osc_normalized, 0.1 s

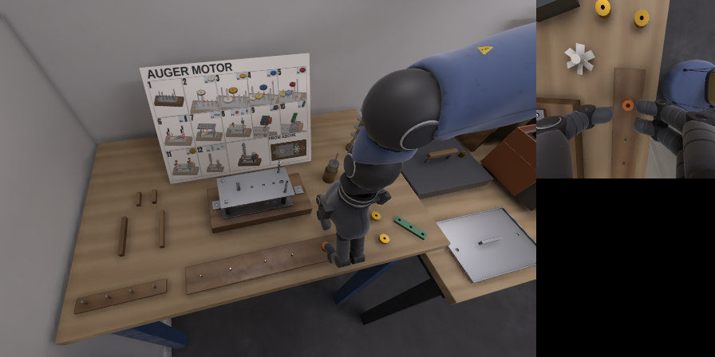R 675 -212 53, 0 0 -100, -98 20 0, 30, tips 0 -29 159, 15 23 160, -15 23 160. Base. Camera 530 34 588, 53 -28 -80, -42 -91 4

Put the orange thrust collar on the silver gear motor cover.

[0.000, 0.001, -0.015, 0.000, 0.000, 0.000, 0.68, 0.000, 0.006, -0.003, 0.000, -0.006, -0.003, 0.000, -0.010, -0.003, 0.000, 0.000, 0.000]
